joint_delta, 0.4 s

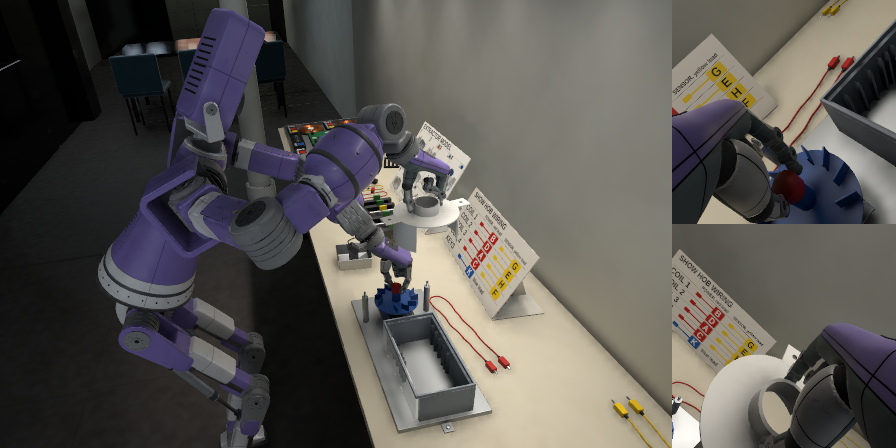R joints 142 67 -87 98 88 -79 23, 542 -314 412, 1 0 -100, 99 16 1, 33, tips 15 14 124, 15 80 125, 7 45 63, -10 43 56. L joints 98 -5 -88 78 35 -75 71, 517 -192 112, 0 0 -100, -95 30 0, 4, tips 2 -33 124, 28 -60 126, 7 -45 70, -10 -42 62. Torso joints 403. Base. Camera 209 -1162 883, 14 86 -49, 98 -20 -6

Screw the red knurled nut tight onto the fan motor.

R500500500500500499500485t501518497i502482497m500500500r500500500 L500501500500500500500504t497504499i502497499m500500499r500500500
